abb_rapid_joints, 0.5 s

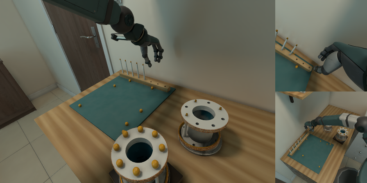R joints -5 45 76 15 -2, 785 72 178, 13 -1 -99, 99 11 13, 31, tips 15 24 124, 21 70 125, 4 70 126. Torso joints 619. Base. Camera 403 -362 425, 44 70 -57, 79 -61 -13
MoveAbsJ [-4.6,44.6,76.0,15.0,-2.0], vmax, fine, tool0;
g_MoveTo 30.7;
Set_thumb [15.3,24.2,124.0];
Set_index [21.4,69.7,125.2];
Set_middle [4.4,70.0,125.6];
Set_torso [619.3];
Set_base [0.0,0.0,0.0];

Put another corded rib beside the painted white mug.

MoveAbsJ [-12.1,52.1,65.5,17.5,-0.3], vmax, fine, tool0;
g_MoveTo 30.8;
Set_thumb [15.4,23.9,124.1];
Set_index [21.4,69.8,125.2];
Set_middle [4.4,70.1,125.5];
Set_base [0.1,0.0,0.0];
